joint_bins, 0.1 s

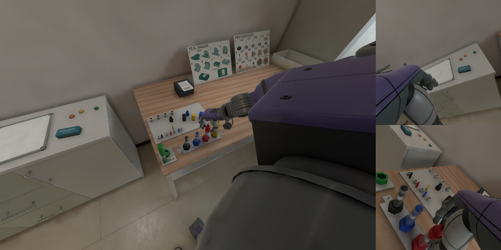R joints 77 103 -103 126 27 -24 58, 304 -392 97, 0 -1 -100, 100 8 0, 31, tips 15 24 125, 24 69 125, 6 70 126, -10 40 66. L joints 96 60 -38 117 73 -106 44, 447 264 445, 0 0 -100, -100 0 0, 96, tips 15 12 123, 21 -106 124, 4 -106 125, -13 -107 122. Torso joints 496. Base. Head -45 50. Camera 103 -55 577, 45 -45 -77, -71 -71 0

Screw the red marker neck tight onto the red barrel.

106 127 148 122 156 139 91 81 128 128 128 128 128 128 128 128 128 128 128 128 128 128 128 128 128 128 128 255 128 128 128 128 128 128 128 128 128 128 128 128 128 128 128 128 128 128
